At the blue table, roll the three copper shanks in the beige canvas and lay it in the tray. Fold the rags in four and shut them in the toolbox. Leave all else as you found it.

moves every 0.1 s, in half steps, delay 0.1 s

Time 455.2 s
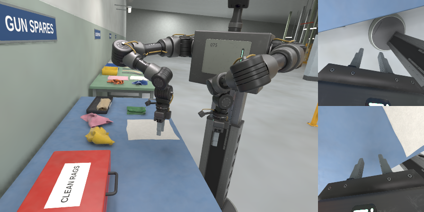C518 R503613487500600500538500592043e452518507 L568613464500600500538500593044e560520409

B505501407
B505502407
B505502409
B505502410
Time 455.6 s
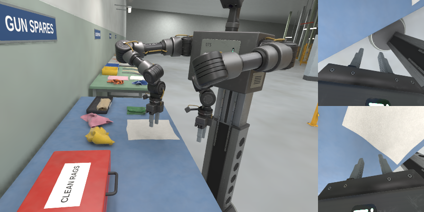C518 R497613508500600500558500581043e452518544 L555613471500600500557500582044e532520421

B505502410
B506502413
B506502416
B505502419
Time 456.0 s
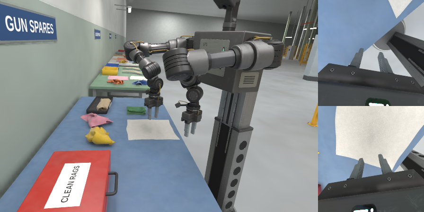C518 R497613535500600500578500562043e461518577 L542613484500600500578500563044e508520439

B505502421
B505502425
R501498499 B505502428
B505503432
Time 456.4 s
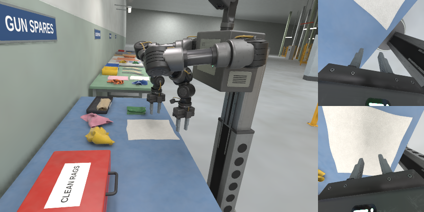C518 R501613556500600500590500544043e476518604 L534613496500600500589500545044e492520459

B504503438
B504503442
B503503448
B503503452
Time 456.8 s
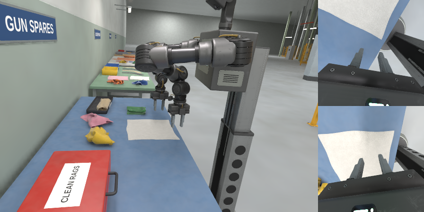C518 R508612570500600500596500529043e491517623 L530613506500600500596500529044e482520477

B503503458
B503503464
L500500497 B502503469
R499500499 B501503475
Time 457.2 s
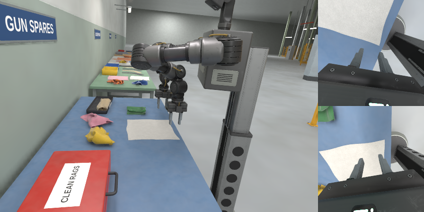C518 R513612579500600500598500518043e502517633 L528613513500600500598500519044e478520490

R500500497500498500500 B501503481
B500503488
B500503493
hold
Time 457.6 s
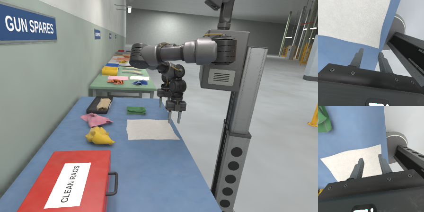C518 R515613582500600500599500515043e506518637 L528613515500600500599500514044e476520494

hold
hold
hold
hold
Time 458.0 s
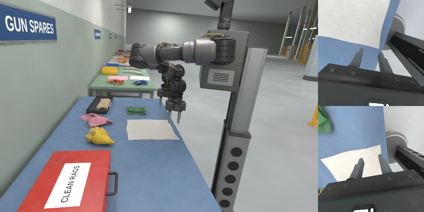C518 R515613582500600500599500515043e506518637 L528613515500600500599500514044e476520494

R506512497 L507512498 B500500500
R513526493 L511526497
R520544491500498500500 L517542494500498500500
R520554491 L517552494
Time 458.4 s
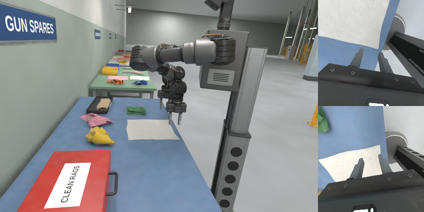C518 R517618581500600500599500515043e506522636 L530618515500600500599500515044e477524495

R518560493 L518560495500498500500
R514562494 L511562497500498500500
R506562497500498500500 L504562498
R501560499 L501560499
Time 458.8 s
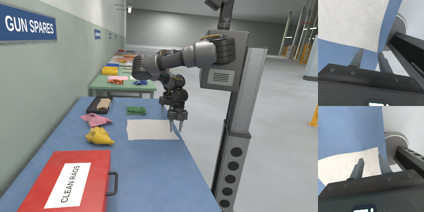C518 R520629580500600500599500516043e509533634 L532629514500600500599500516044e480536493

R500550500 L500550500
R500536500 L500536500
R500518500 L500518500
R500506500 L500506500
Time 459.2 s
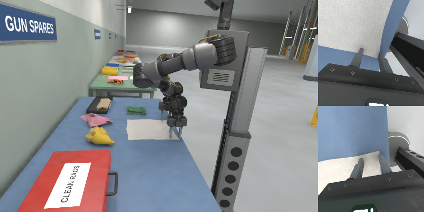C518 R520637580500600500599500516043e511539634 L532637514500600500599500516044e481543489

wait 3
R500500500
R500502500 L500502500
R500504500 L500504500
R500506500 L501506499
